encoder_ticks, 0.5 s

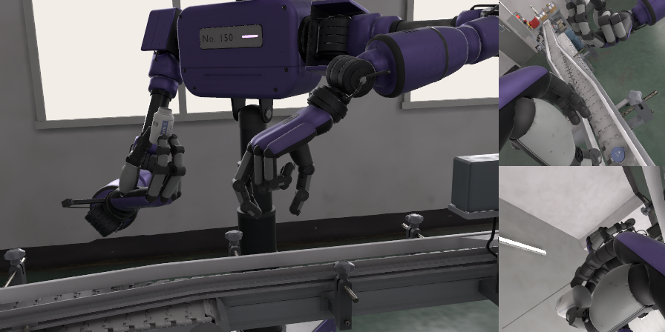R joints 26 -1 -36 69 143 -67 58, 658 158 1182, -16 30 94, 11 95 -28, 37, tips 24 50 218, 43 113 219, 10 114 220, -18 75 98, -39 74 89. L joints 103 85 -114 121 93 -39 -14, 607 467 1043, 5 -4 -100, -69 72 -6, 68, tips 27 -35 217, 41 -129 220, 11 -129 219, -17 -71 115, -37 -69 104. Torso joints 585. Camera 1556 1073 1391, -79 -57 -22, -57 82 -3
2344,2034,1639,2829,3669,1288,2710,37,24,50,218,43,113,219,10,114,220,-18,75,98,-39,74,89,3221,3011,754,3429,3108,1603,1889,68,27,-35,217,41,-129,220,11,-129,219,-17,-71,115,-37,-69,104,585

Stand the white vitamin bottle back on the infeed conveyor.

2343,2036,1638,2832,3669,1291,2712,22,30,97,201,39,90,212,9,90,210,-18,76,97,-38,74,89,3318,3009,840,3442,3216,1476,1904,68,26,-34,217,41,-129,220,11,-129,219,-18,-71,115,-37,-69,104,585
